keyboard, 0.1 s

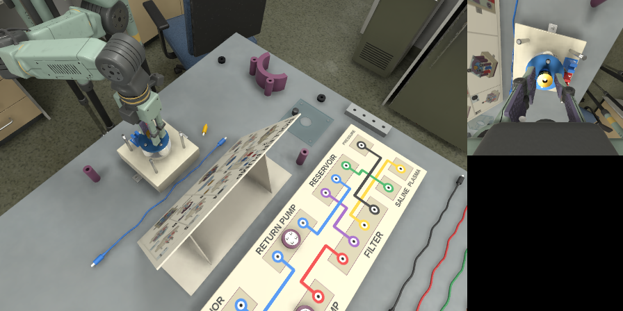R -195 644 412, 0 100 0, -88 0 47, 35. Base. Camera 783, 2 88 47, 100 -3 0

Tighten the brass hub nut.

> q12
